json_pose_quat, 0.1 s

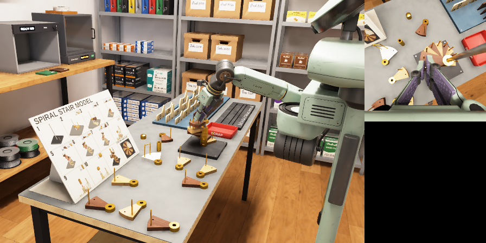R 657 -246 173, 47 -17 -87, -33 -94 1, 3. Base. Camera 130 910 604, 44 -83 -34, -88 -48 4
{"arm": {"position": [0.657, -0.246, 0.173], "rotation": [0.048, 0.952, -0.163, 0.255], "gripper": 0.003}, "base": [0.000, 0.000, 0.000]}

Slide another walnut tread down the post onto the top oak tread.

{"arm": {"position": [0.656, -0.247, 0.159], "gripper": 0.000}}
